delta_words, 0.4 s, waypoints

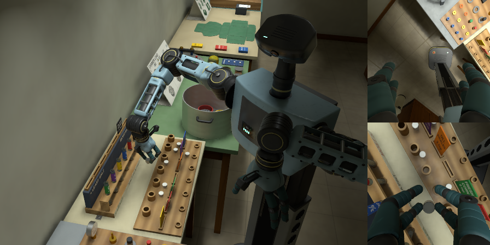R -126 1024 1146, 19 96 23, 78 0 -63, 19, tips 19 -17 131, 19 18 131, -19 18 131, -19 -18 131. L 201 664 577, 0 100 0, -59 0 81, 112, tips 19 66 131, 19 -66 131, -19 -66 131, -19 66 131. Base. Camera 1189, 1 59 81, 100 -2 0

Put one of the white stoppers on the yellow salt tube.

R left 106 up 47 away 1 tipaway 0 close 1t500500500i500500500m500498499r500502499 L right 0 B500500500
